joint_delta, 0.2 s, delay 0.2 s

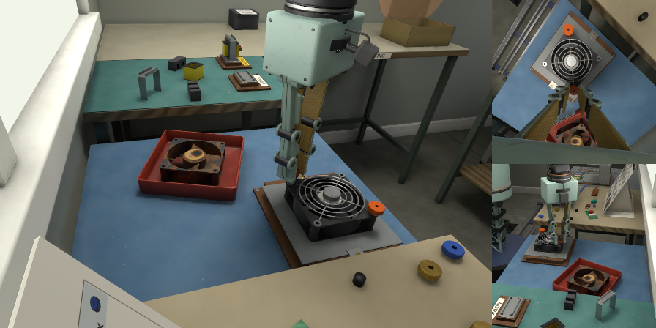R joints -45 62 80 0 38 -167, 681 647 101, 0 0 -100, -54 84 0, 23. Torso joints 162. Camera 266 866 413, 78 -25 -57, -27 -96 6

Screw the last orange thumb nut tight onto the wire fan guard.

R499508499500494501491
